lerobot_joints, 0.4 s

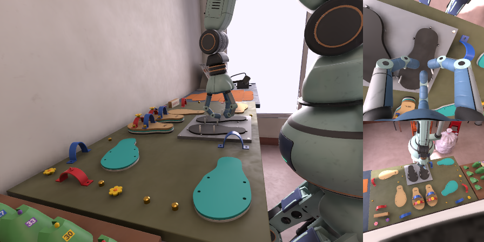R joints 14 14 143 6 22 -95, 236 -66 64, -12 3 -99, 26 97 0, 20, tips 0 -18 133, 16 9 133, -15 9 133. Torso joints 261. Base. Camera 161 571 254, 33 -90 -29, -94 -32 -8
{"j1.pos": 14.2, "j2.pos": 13.7, "j3.pos": 142.5, "j4.pos": 5.7, "j5.pos": 22.4, "j6.pos": -94.6, "grip.pos": 14, "thumb_x.pos": 0.0, "thumb_y.pos": -17.9, "thumb_z.pos": 132.9, "index_x.pos": 15.5, "index_y.pos": 9.2, "index_z.pos": 132.9, "middle_x.pos": -15.4, "middle_y.pos": 9.4, "middle_z.pos": 133.0, "t1.pos": 260.6, "forward.pos": 0.0, "left.pos": 0.0, "turn_left.pos": 0.0}

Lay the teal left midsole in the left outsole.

{"j1.pos": 14.2, "j2.pos": 12.4, "j3.pos": 142.5, "j4.pos": 5.4, "j5.pos": 23.8, "j6.pos": -94.3, "grip.pos": 14, "thumb_x.pos": 0.0, "thumb_y.pos": -18.0, "thumb_z.pos": 132.2, "index_x.pos": 15.9, "index_y.pos": 9.7, "index_z.pos": 132.1, "middle_x.pos": -15.9, "middle_y.pos": 9.4, "middle_z.pos": 133.5, "t1.pos": 260.6, "forward.pos": 0.0, "left.pos": 0.0, "turn_left.pos": 0.0}
